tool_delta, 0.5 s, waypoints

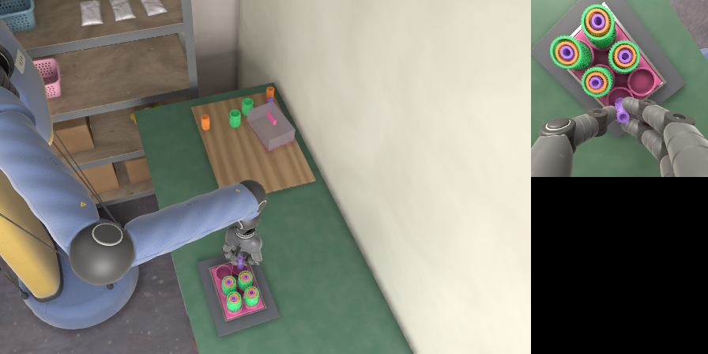R -1 1402 700, -4 100 1, -90 -4 43, 4, tips 0 -14 175, 15 12 178, -15 14 177. Camera 2363, 4 81 59, 100 -5 0

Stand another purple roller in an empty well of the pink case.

R501498521497500500496t500516492i500487494m500487494
